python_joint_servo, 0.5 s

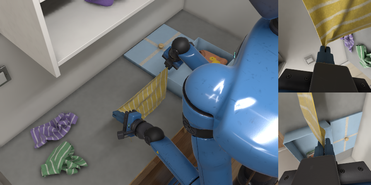R joints -10 -2 125 -16 -106 -85, 457 -211 272, 31 -22 -92, 95 0 32, 6. L joints -12 -30 123 -19 -24 -99, 457 163 276, 94 -7 -33, -25 50 -83, 2. Torso joints 836. Base. Camera -55 649 1333, 39 -48 -79, -77 -64 1
right.servo_j([-0.173, -0.029, 2.177, -0.284, -1.854, -1.480])
right.gripper.move(0.006)
left.servo_j([-0.216, -0.519, 2.154, -0.326, -0.423, -1.720])
left.gripper.move(0.002)
torso.move(0.836)
base.move(0.000, 0.000, 0.000)

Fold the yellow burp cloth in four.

right.servo_j([-0.134, 0.129, 1.988, -0.251, -1.844, -1.509])
right.gripper.move(0.000)
left.servo_j([-0.165, -0.368, 2.051, -0.190, -0.458, -1.866])
left.gripper.move(0.000)
